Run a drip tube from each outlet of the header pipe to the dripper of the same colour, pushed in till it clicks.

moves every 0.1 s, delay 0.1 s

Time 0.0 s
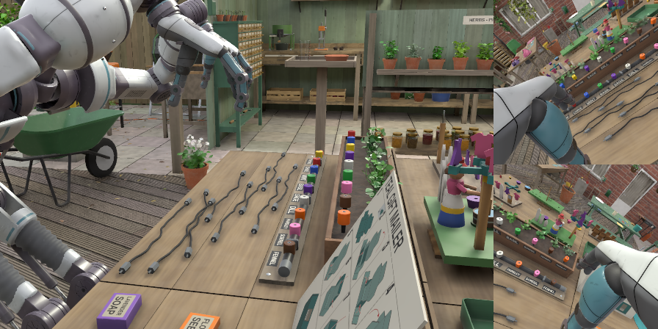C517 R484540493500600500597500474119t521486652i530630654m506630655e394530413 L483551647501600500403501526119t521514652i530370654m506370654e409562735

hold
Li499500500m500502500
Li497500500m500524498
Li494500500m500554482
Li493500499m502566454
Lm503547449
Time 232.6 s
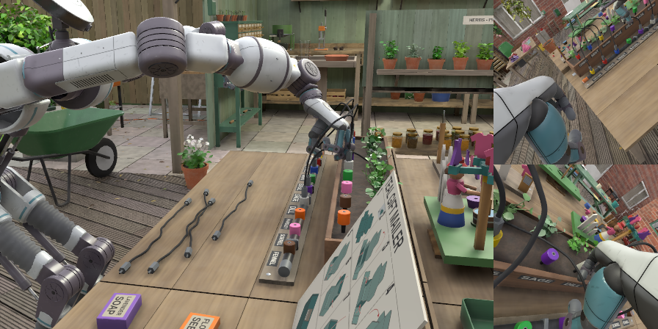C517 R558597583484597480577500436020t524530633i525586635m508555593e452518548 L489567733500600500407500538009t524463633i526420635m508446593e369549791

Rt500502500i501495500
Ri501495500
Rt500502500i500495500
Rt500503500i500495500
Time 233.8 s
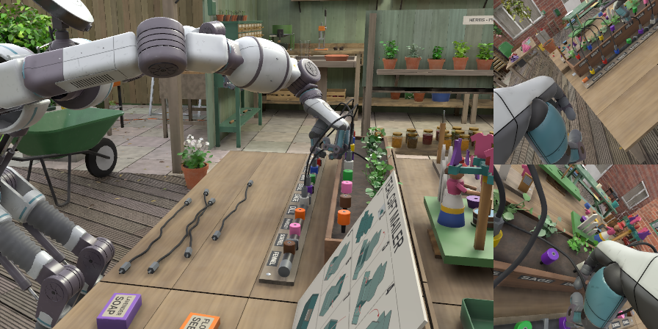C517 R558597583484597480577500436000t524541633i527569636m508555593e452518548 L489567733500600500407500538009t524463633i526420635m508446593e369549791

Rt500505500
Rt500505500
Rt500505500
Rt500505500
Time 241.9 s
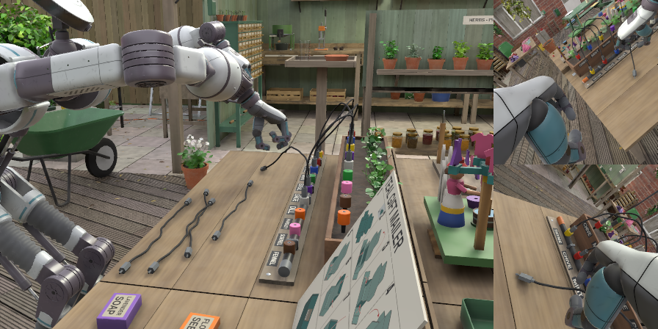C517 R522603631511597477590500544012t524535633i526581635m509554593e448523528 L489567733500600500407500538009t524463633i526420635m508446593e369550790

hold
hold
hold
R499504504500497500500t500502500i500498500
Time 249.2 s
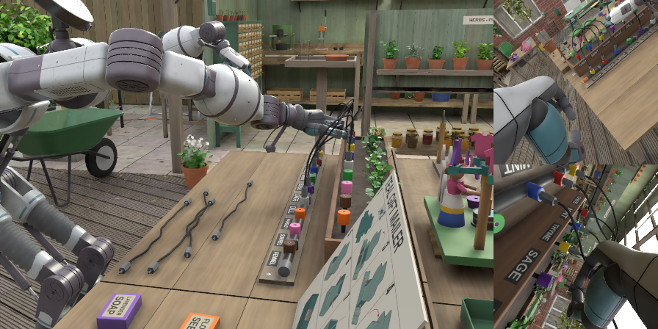C517 R577583595590520461539501592000t525545632i527572636m509555578e444525517 L489567733500600500407500538009t524463633i526420635m508446593e369550791

R509509498e503510503
hold
hold
hold
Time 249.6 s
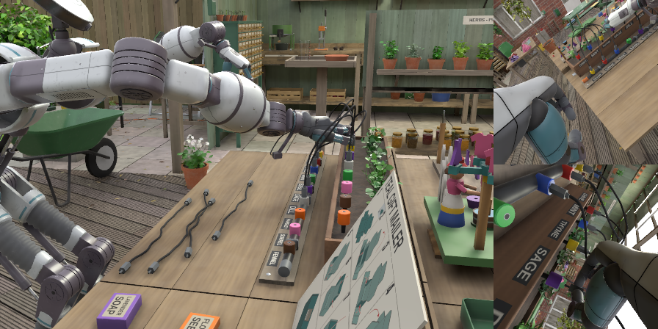C517 R579586595590520462539500592000t525545633i527571636m509555578e444528518 L489567733500600500407500538009t524463633i526420635m508446593e369549791

R500501500
hold
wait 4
R500503500
R499506500
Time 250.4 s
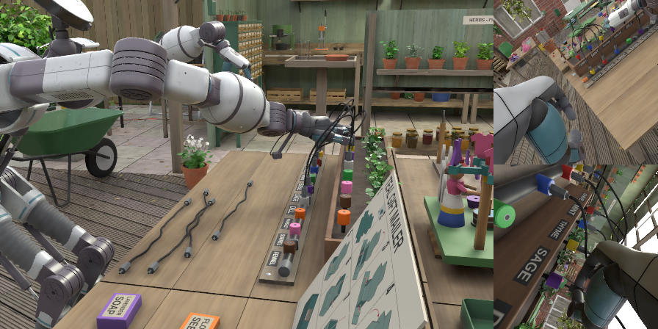C517 R579586595590520462539500592000t525545633i527571636m509555578e445528518 L489567733500600500407500538009t524463633i526420635m508446593e369549791

R499506500
R498503499
R496501499
R495502499
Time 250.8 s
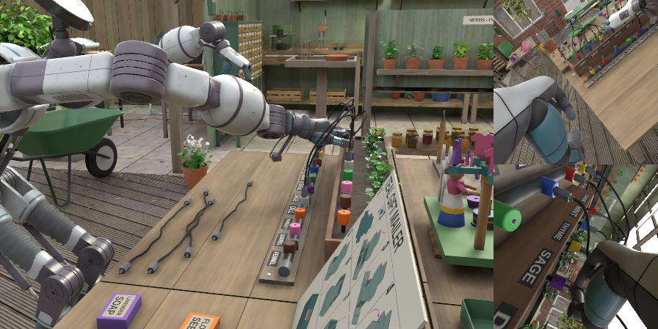C517 R578588594590520461539500592000t525545633i527571636m509555578e444529517 L489567733500600500407500538009t524463633i526420635m508446593e369549791

R495502500
R495501500
R497502500
R499502500
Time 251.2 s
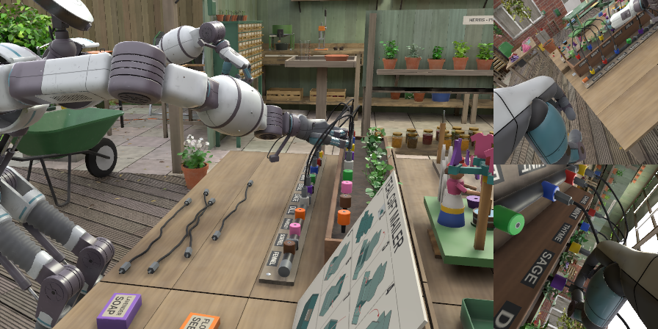C517 R577588594590520461539500592000t525545633i527572636m509555578e444529516 L489567733500600500407500537009t524463633i526420635m508446593e369549791

R501503500t504529482i507471479
R503504500
R502505500
R501505500
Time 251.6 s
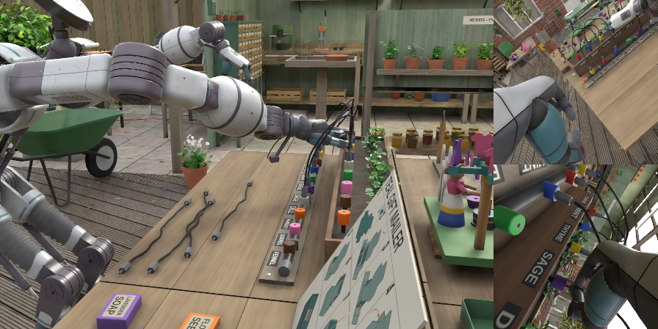C517 R577588594590520461539500592000t524546633i527572637m509555578e444530516 L489567733500600500407500538009t524463633i526420635m508446593e369549791

R501506500
R501507500
hold
hold
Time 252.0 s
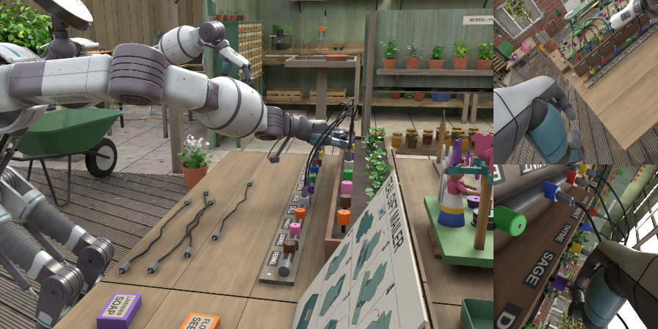C517 R577589595590520461539500592000t524546633i527572637m509555578e444531516 L489567733500600500407500538009t524463633i526420635m508446593e369549791

hold
R501504499t504522487i505477485
R501502499t501508496i502491496
R500501500t500499500i500500501
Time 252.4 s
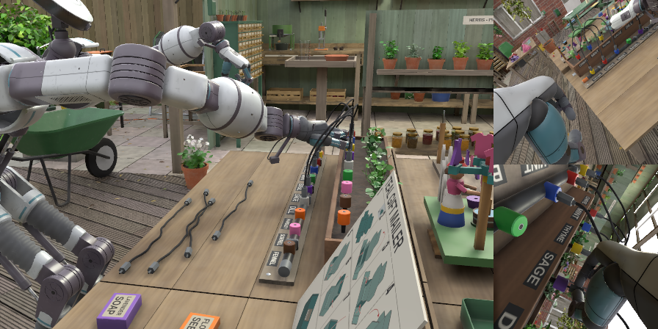C517 R577589595590520462539500592000t524546633i527572637m509555578e444531516 L489567733500600500407500538009t524463633i526420635m508446593e369549791

R500499500i500501500
R501493499t500499500e499493500
R502487498t500499500i500501499e499488501
R503485499t500497500i499503500e499487502
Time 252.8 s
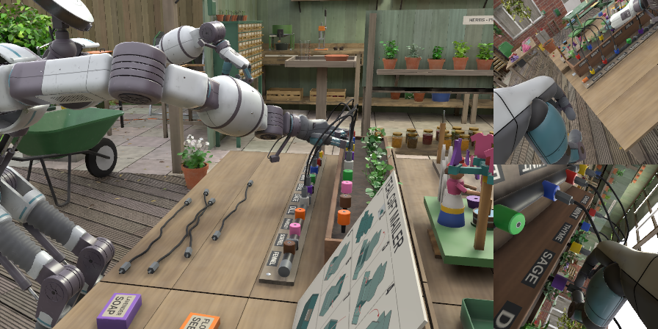C517 R577586594590520462539500592000t524544634i527574637m509555578e444528516 L490567733500600500407500538009t524463633i526420635m508446593e369550790

R503488498t500493500i499507499m500499504
R503493498t500495500i499505499m500500507
Ri500502499m500500507
Ri500499499m500500508
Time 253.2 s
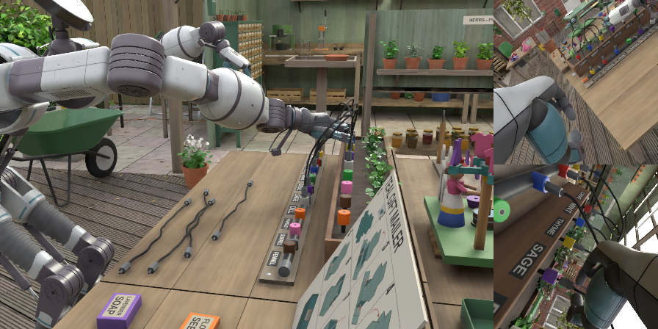C517 R578583593590520462539500592008t524539634i526579636m509555584e444526516 L489567733500600500407500538009t524463633i526420635m508446593e369549791

Rt500504500i500497500m500499508
R499500501t501506500i501494500
hold
R500500500t500503500i501494500
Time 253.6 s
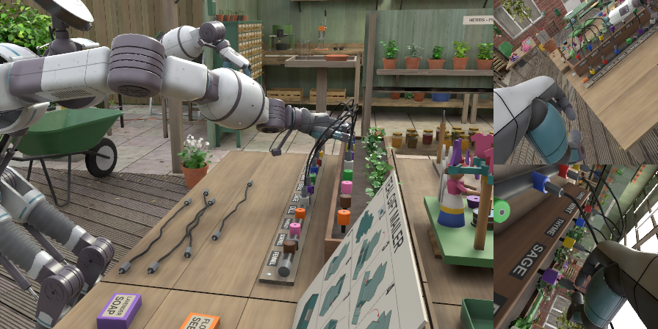C517 R578583594590520462539500592001t524543634i527575636m509554592e444526517 L489567733500600500407500538009t524463633i526420635m508446593e369549791

Rt500502500i501494500
Rt500503500i501494500
Rt500503500i501494500
Rt500504500i501494499
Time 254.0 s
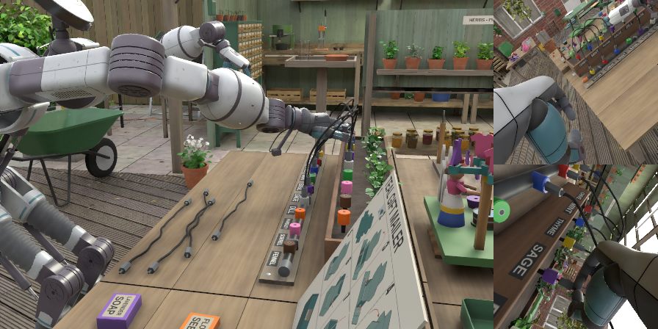C517 R578583594590520462539500592000t524546634i528568636m509554593e444526517 L489567733500600500407500538009t524463633i526420635m508446593e369549791

Rt500505499i501494498
R500503500t500506499i500498499
R500506500t501511494i502489493m500500498
R500509500t503520487i504480486m500500496
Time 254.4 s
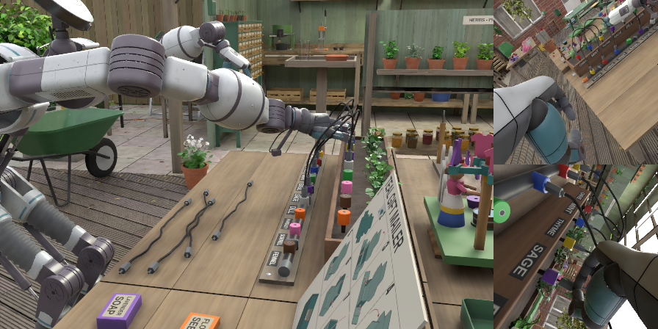C517 R578583594590520461539500592000t524549634i529566637m509554592e444526517 L489567733500600500407500538009t524463633i526420635m508446593e369549791

R501512500t505528479i505472477
R501515499t505528480m500500496
R502516498i506472478m500500496
R502516498m500500496
